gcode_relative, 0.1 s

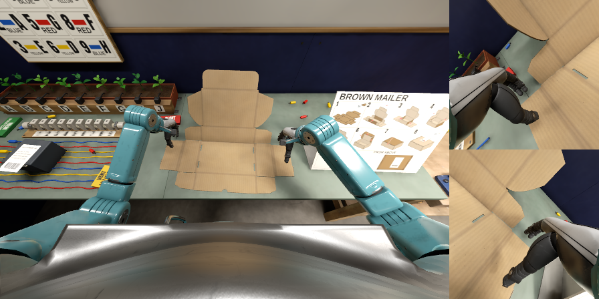R 439 -247 39, -14 1 -99, 99 -5 -14, 96, tips 15 -13 123, 21 106 124, 4 106 125. L 489 225 35, -14 1 -99, -99 6 14, 52, tips 15 -13 125, 21 -80 126, 4 -81 126. Base. Head 0 57. Camera 96 0 565, 54 0 -84, 0 -100 0

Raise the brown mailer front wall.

T1 G91 G1 X0.4 Y-0.3 Z-0.3
T2 G91 G1 X0.0 Y0.0 Z0.0 A0.0 B0.0 C0.0 S52.2
